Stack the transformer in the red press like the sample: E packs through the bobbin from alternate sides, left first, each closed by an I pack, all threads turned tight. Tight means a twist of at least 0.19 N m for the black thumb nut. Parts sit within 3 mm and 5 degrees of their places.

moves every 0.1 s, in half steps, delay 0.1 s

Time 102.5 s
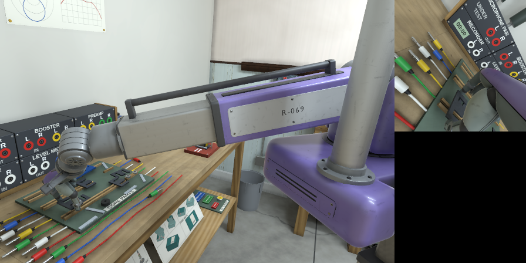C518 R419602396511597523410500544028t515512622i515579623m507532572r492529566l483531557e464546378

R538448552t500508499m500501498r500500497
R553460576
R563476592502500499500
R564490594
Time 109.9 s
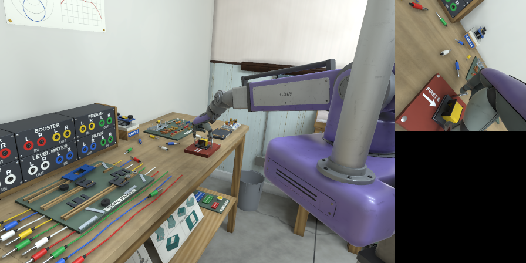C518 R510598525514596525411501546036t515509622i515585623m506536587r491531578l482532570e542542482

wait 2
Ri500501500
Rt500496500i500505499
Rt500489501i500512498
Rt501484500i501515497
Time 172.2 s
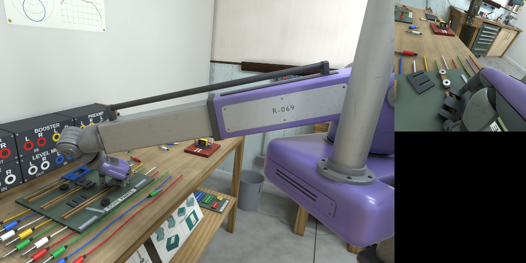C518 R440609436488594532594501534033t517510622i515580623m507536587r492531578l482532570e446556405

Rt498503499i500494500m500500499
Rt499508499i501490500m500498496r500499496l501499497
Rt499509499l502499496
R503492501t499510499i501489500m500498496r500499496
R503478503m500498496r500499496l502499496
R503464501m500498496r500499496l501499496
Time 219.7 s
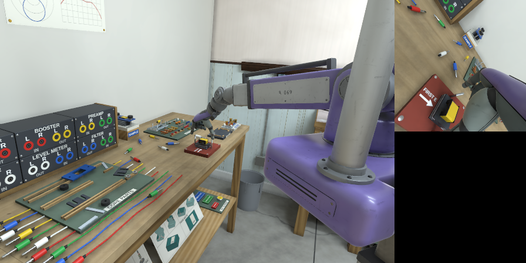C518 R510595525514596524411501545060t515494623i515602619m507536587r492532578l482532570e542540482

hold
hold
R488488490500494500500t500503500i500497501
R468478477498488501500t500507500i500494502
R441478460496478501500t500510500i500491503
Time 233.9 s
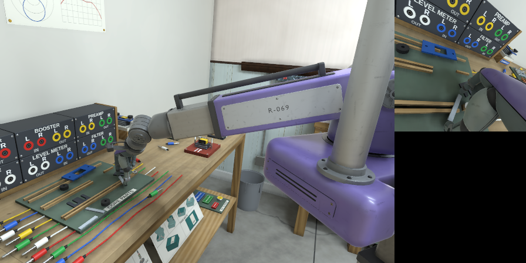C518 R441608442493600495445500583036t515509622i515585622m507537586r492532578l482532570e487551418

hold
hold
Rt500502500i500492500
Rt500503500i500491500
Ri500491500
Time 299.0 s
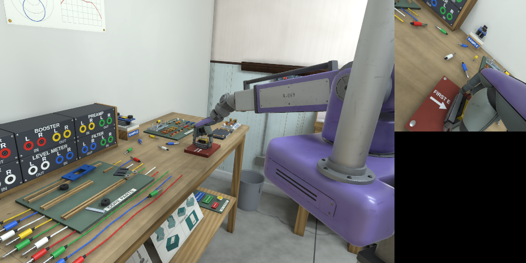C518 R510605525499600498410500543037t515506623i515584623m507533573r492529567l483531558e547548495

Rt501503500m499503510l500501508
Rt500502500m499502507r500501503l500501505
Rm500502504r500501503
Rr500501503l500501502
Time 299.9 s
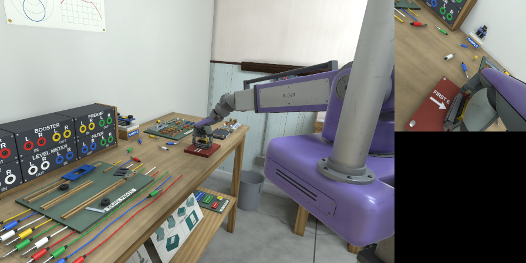C518 R510604525499600498410500543038t515508622i515586623m507536586r492531578l482532569e547548495

R497448491
R487444481500504500500t500502500i500499500
R460450461500518500500t500504500i500494501r500500499
R435466439500532500500t500499500i499500500r499500500
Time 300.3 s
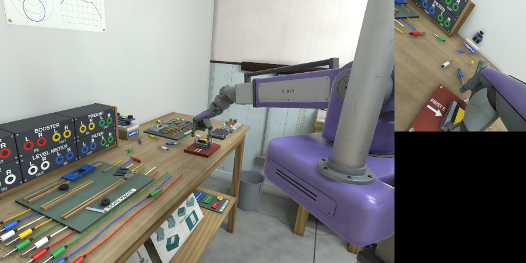C518 R507595522500600498411500545037t515509622i515585623m507536586r492531578l482532570e546540493

R418480426503538501500t499500500i500501500
R414492421503540501500t500499500
R413498419500542500500t500501500i500501500
R414498421500542500500
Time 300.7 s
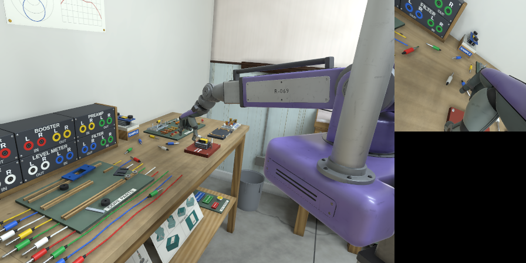C518 R491592508500600500425500566036t515509622i515585623m507536586r491531578l482532570e532537476

R414498421500542500500
R414498421501542502500
R414498423501542502500
R414498423501542502500
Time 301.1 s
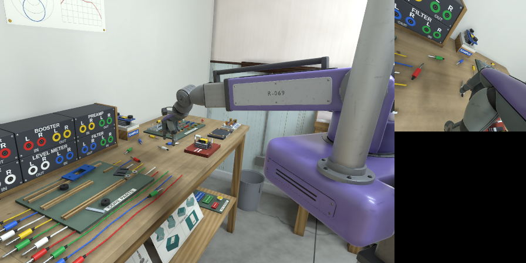C518 R473592493500600500447500585036t515510622i515585623m507536586r491531578l481532570e514537458

R414498423498542501500
R414498423498542501500
R414498423500540500500
R416500422500540500500
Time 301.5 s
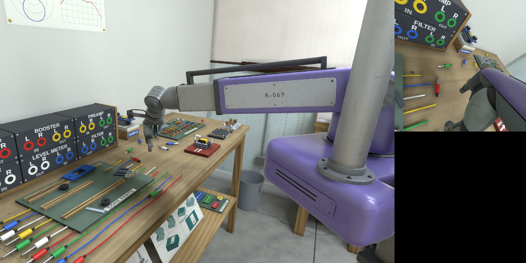C518 R455592478500600500473500596036t515510622i515585623m507536586r491531578l481532570e492537443

R419508425500540500500
R427520433498536501500
R440538447498528501500
R460548466498518501500
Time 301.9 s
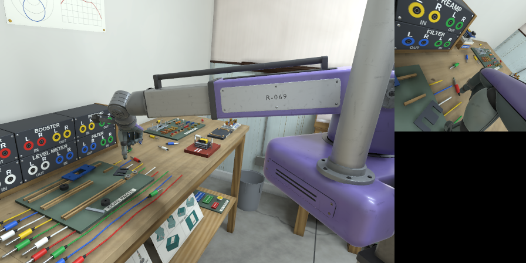C518 R439594464500600501499499600036t515510622i515585623m507536586r491531578l481532570e470539430

R481550482499510498500
R495540491
R501522497
hold
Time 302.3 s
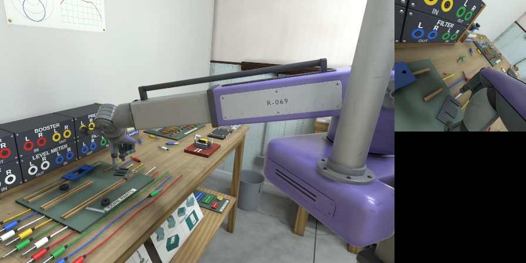C518 R435604460501600500506500600036t515510622i515585623m507536586r491531578l481532570e461547426

hold
hold
R501508502
R501520502
R501526502
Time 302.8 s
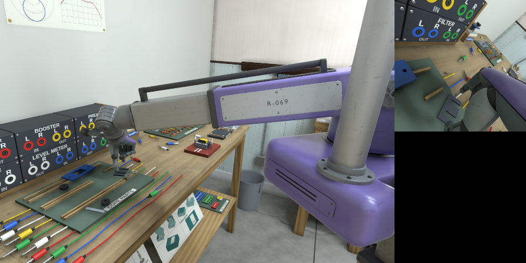C518 R435605461501600500505500600036t515510622i515585623m507536586r491531578l481532570e461548426

R501522502501502502500
R503514501
hold
hold
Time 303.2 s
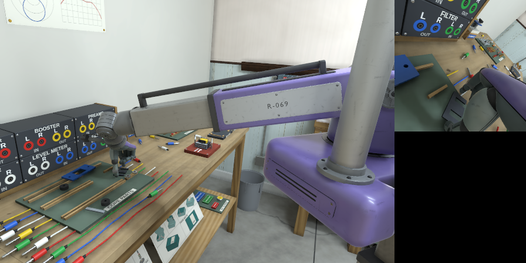C518 R435609461500600500506500600036t515510622i515585623m507536586r491531578l481532570e461553427

Rt500501500i500498500
Rt500504500i500495500
Ri500495500
Ri500493500
Ri500493500
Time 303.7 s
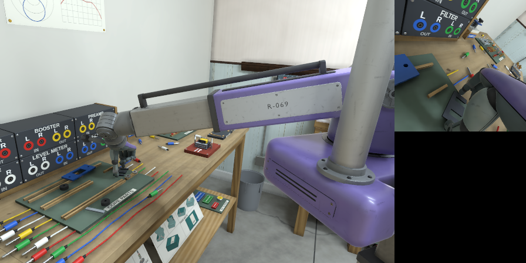C518 R435609461500600500506500600032t515511622i515580623m507536586r491531578l481532570e461553427

Rt500503500i500499500
Rt500504500
Ri500495500m500500499r500500498l501500500
R502500499500498500500i500493500m500499496r501499496l501500497
R500500500500488500500t500504500i500493500m500498496l502499496
R500500500500480500500t500505500m500498496r500499496
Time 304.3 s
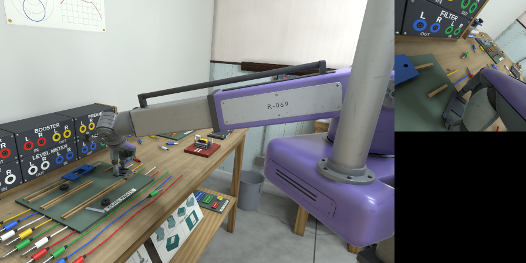C518 R435609461500600500506500600027t515513622i515576623m507536585r491531577l482532569e461553426

R502500499500474500500t500505499i500494499m500499496r500499496l501500497
R502500499500472500500t500505499i500495500r500499496
R503500501500470500500
R503500501500470500500
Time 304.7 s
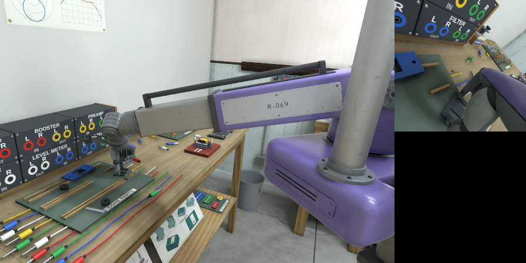C518 R435609461500600500490500600020t516517622i515571623m507534580r492530573l483531565e465552427

R502502499500470500500
R502502499500470500500
R502502499500470500500
R502502499498470501500
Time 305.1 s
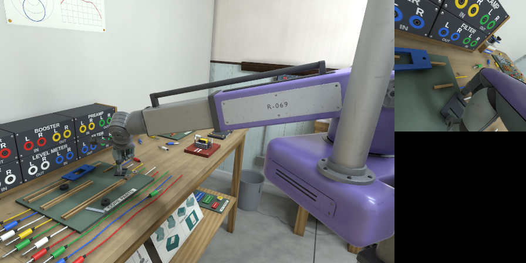C518 R435609461500600500471500596020t517517622i515571623m507534579r492530572l483531564e470552428

R502502499499470503500
R502502499501470502500
R503500501500472500500
R503502501500476500500
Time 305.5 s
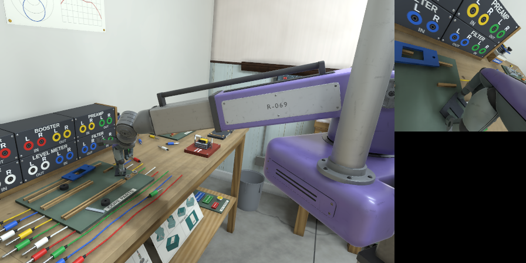C518 R435609460500600500452500588020t517517622i514571623m507534579r492530572l483531564e475552430

R503502501500484500500
hold
hold
Rm500499499r500500498l501500500
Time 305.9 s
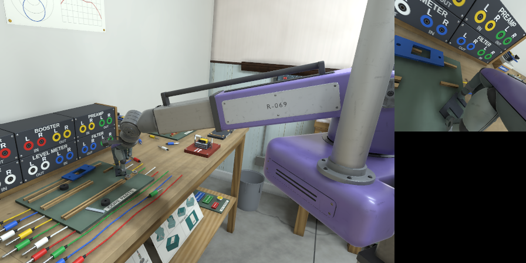C518 R435609460500600500443500582020t517517622i515571623m507534579r492530572l483531564e477552432

Rt498501500i501501500m500500501r500501500l501500501
Rt498496500i500509500m500501505r500501503l500500502
Rt498493501i500514500m499502507
Rt498492500i500514499r499501503l500500502
Rt499494500i500510499m500501503r499501503l500501502
Ri500503500l500501502
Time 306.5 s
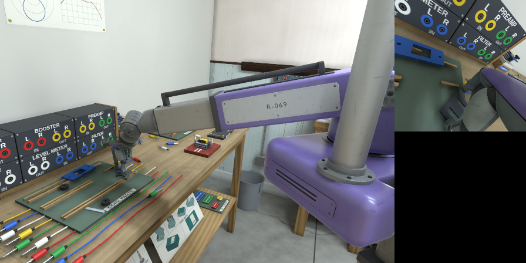C518 R435609460500600500443500582033t515511622i515583623m506536585r492531575l482531566e477552432

Rr500500502l500501502
Ri500498500l500501504
Ri500499500
Rl500500502
hold
R500492500
R500482500t501500500
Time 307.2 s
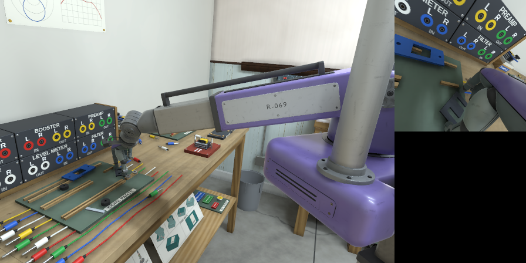C518 R435609461500600500443500582037t515508622i515586623m507536587r491531579l482532570e477552432

R502476499t500501500
R502476499
R502482499t500501500
hold
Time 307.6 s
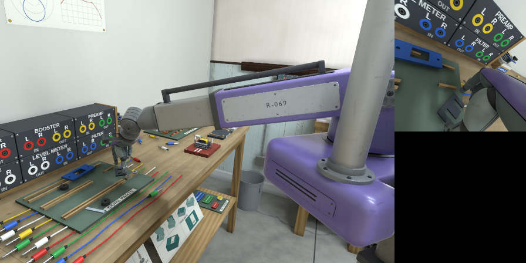C518 R435606460500600500443500582037t515509622i515586623m507536587r491531579l482532570e477549432

R503496501
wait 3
Rt500498501i500503500
Rt500492501i500509499
Rt500486501i500514497
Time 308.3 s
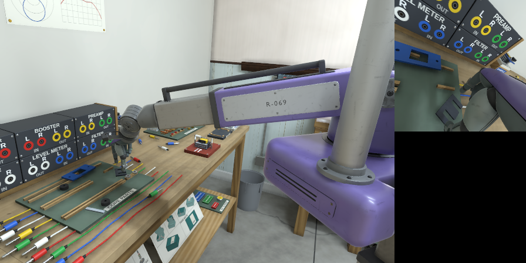C518 R435605461500600500443500582037t515509622i515586623m507536587r491531579l482532570e477548432

Rt500484499i501514496
hold
Rt500494499
hold
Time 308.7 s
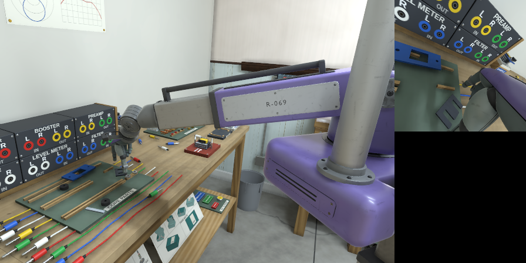C518 R435605461500600500443500582062t515492622i516602619m507536587r491531579l482532570e477548432

hold
R502498499500484500500t500503500i499499500
R502498499500466500500t500506500i499495501
R504498501501450502500t500509500i499493502
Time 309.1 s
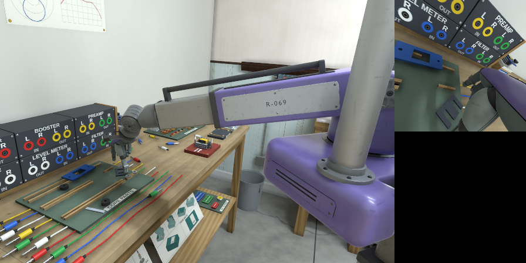C518 R435605460500600500437500578062t515492622i515602619m507536587r491531579l482532570e477548432

R504498501501442502500t500510500i500491503
R504498501500438500500t500509498i500491501
R504496501498436501500t500511491i500490494
R504496501498434501500t500511487i500490488
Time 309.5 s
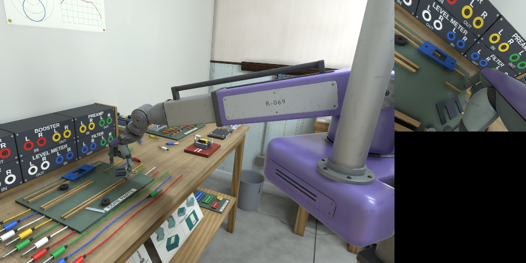C518 R435605460501600501412500548044t515504621i515591621m507536587r491531579l482532570e483548439

R504496499498434501500t500509488i501490485
R504498499500436500500t500505493i501493491
R504498499498436501500t501505496i501496495
R504500499498436501500t500502499i500498499
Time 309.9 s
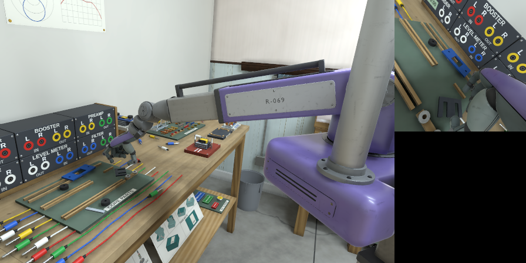C518 R436605460500600501400500506027t515515607i516579607m507536587r491531579l482532570e485548449

R504504501498438501500t501509498i502491497m500499497r500499497l501500498
R503510501498450501500t500502499i500499499m500501500r500500499l500500501
R503516501498464501500m500501501
R502512499500480500500t500498500
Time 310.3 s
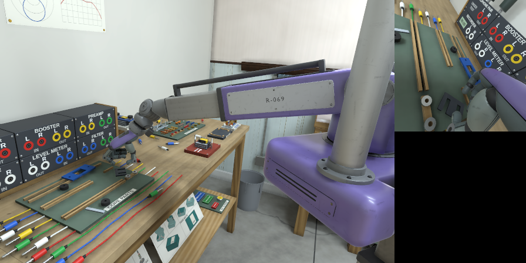C518 R436606460500600500405500469019t516521606i517575605m507536586r491531578l482532570e483549459

hold
hold
hold
R504508499
R504516499
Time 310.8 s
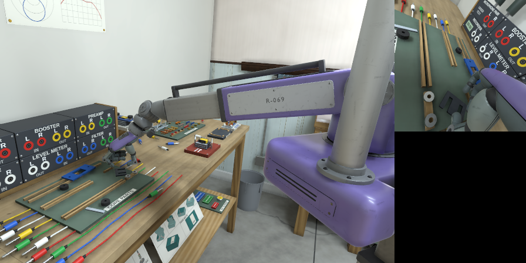C518 R436608460500600500407500463022t516520606i516577605m507537587r491531578l482532571e482551461

R502520499
R502518499
R502518499
R502516499
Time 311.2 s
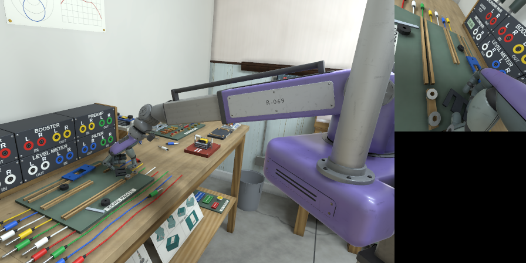C518 R436612460500600500407500463022t516520606i516577605m507537587r491531578l482532571e482554461

R502510499
hold
hold
hold
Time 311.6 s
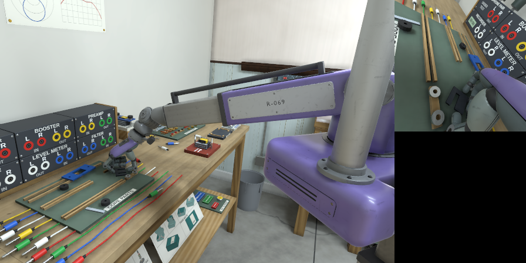C518 R436614460500600500407500463022t516520605i516577605m507537587r491531578l482532571e481556461

R502500499t501501499i500499500
Rt501504498i500495500
hold
Rt501505499
Rt501505500i501495500
hold
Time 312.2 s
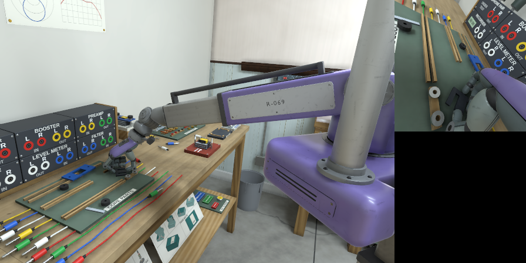C518 R436614460500600500407500463016t517524604i517574605m507537587r491531578l482532571e481556461

Rt500498500i500499500
Rt499501499i500497499m500499498r500499498l501500499
R504498499t500502499m500498496r500499496l501500497
R504490499t500503499i500496499m500498496l501499496
R502480499m500498496r500499496l501499497
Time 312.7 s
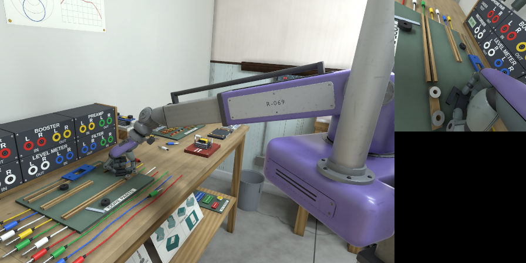C518 R436614460500600500407500463012t517526604i517572604m507535584r491531576l482532568e482556461

R502472499t500503499i500496499m500499496r500499496l501500497
R502470499t500504499i500496499m500499496r500499496l501500497
R503474501t500498501i500501501m500502506r500501504l500501505
R501482502t500500502i500499502
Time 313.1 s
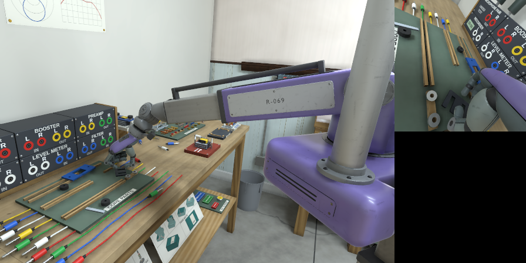C518 R436609460500600500407500463005t517530602i518567604m507534579r492530572l482531564e482553461

Rt500502501i500497501
Rl500501502
Rt501504500i501495499
Ri501495499
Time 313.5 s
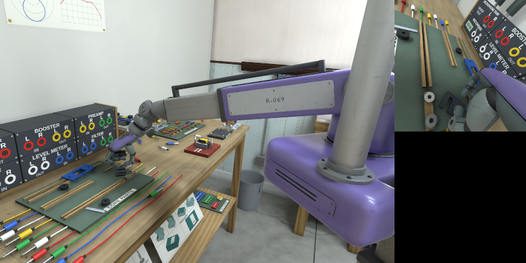C518 R436608460500600500407500463004t517531604i518565605m507536587r492531578l482532570e482551461

R502494499t500495500i499504500
R502482499t499491500i498509501
R502470499t499489502i498512501
R502466499t499491502i499509500
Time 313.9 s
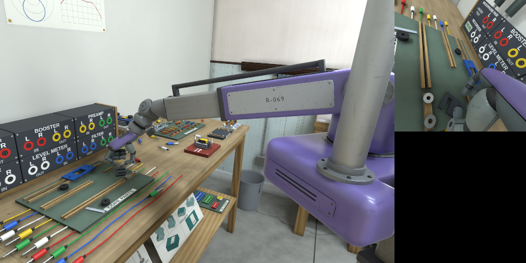C518 R436606460500600500407500463011t517526604i517569605m507536587r492531578l482532570e482550461

R502470499
hold
hold
R503498501
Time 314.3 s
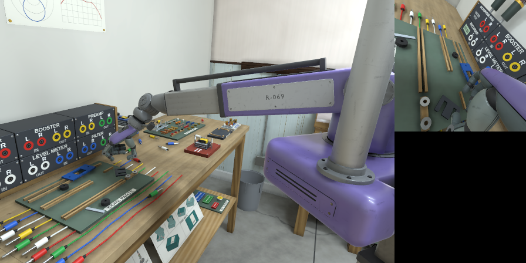C518 R436601460500600500407500463022t516519606i517576605m507536587r492531578l482532570e482545461

hold
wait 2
R501512497
R501526497
R501534497
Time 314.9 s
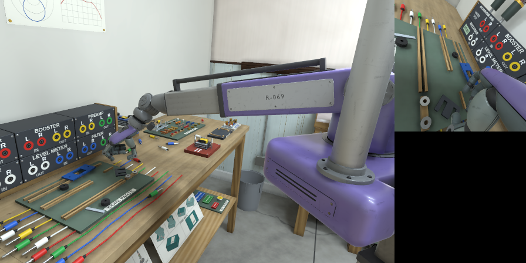C518 R436602460500600500407500463022t516519606i517576605m507536587r492531578l482532570e482546461

R500528500
R502516499
hold
hold
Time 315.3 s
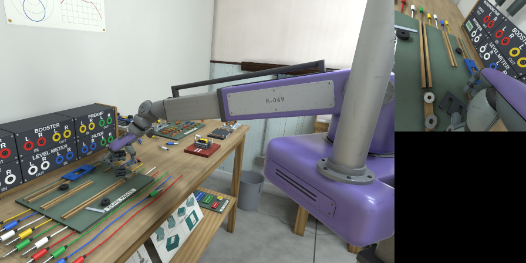C518 R436608460500600500407500463022t516519606i517576605m507536587r492531578l482532570e481551461

hold
R502506499
R500514500
R500520500
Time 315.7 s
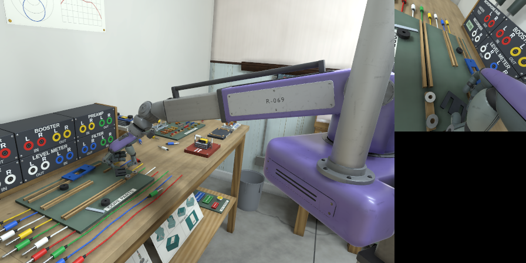C518 R436609460500600500407500463022t516519606i517577605m507536587r492531578l482532570e482552461

R501518502
R503518501
R502516499
R502510499
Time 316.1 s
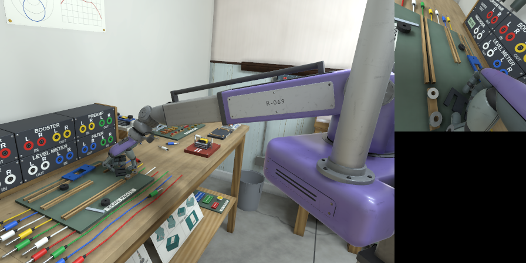C518 R436613460500600500407500463022t516519606i517577605m507536587r492531578l482532570e481555461

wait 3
R502500499t500502499i500499500
Rt501504498i501495500
Rt501504498
Rt501505499
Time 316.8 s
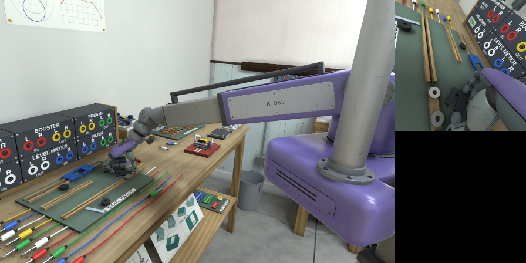C518 R436614460500600500407500463019t517521605i517576605m507536587r492531578l482532570e481556461

Rt500505500i500495500
Rt500504500
Rt499500500i500499500
Rt500502499i500496499m500499497r500500497l501500498
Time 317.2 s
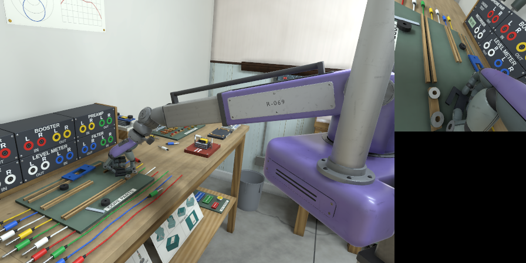C518 R436614460500600500407500463014t517525604i517572605m507536587r492531578l482532570e481556461

R503498501t500503498m500498496r500499496l501499496
R503490501t501504499i501495499m500498496r500499496
R503480501t501505499i501495499m500498496r500499496l501499496
R502474499t500505499i501494498m500499496r500499496l501500496
R502472499t500506498i501493498m500499496r500499496
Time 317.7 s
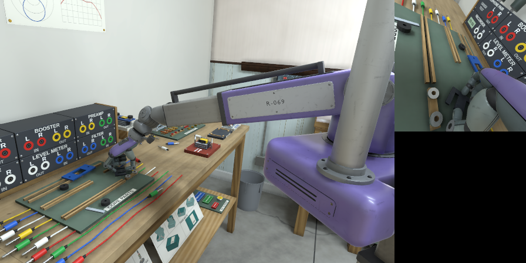C518 R436612460500600500407500463012t517526604i517571605m507534582r492530574l482531566e481555461

R502472499t500507497i501492497m500499496r500499496l501500497
R502472499t500508497m500499496r500499496l501500497
Rt500509497i501491496m500499496r500499496l501500497
R502492499m500499496r500499496l501500497
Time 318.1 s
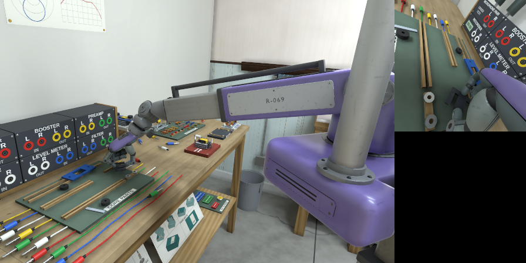C518 R436607460500600500407500463011t517526604i517571605m507532577r492529569l483531561e481551461

hold
Rm500500497r500500497l501500498
hold
R505498490498496501500
R509498473496490499500m500501498r499501498
